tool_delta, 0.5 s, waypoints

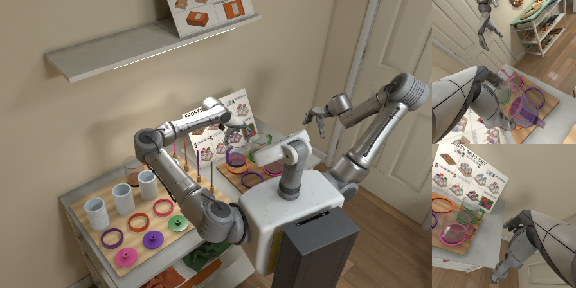R 471 1050 1361, 0 100 0, -42 0 91, 104, tips 9 -10 133, 25 112 135, 7 113 135, -11 113 131. L 103 1061 1281, 1 100 1, -93 2 -36, 83, tips 11 -3 134, 26 -103 136, 7 -102 135, -11 -46 61. Base. Camera 1320, 0 64 76, 100 -1 0

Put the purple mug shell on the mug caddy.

R500500500 L541434556500501534485t496473498i499509501m500516499r500500500 B500500500
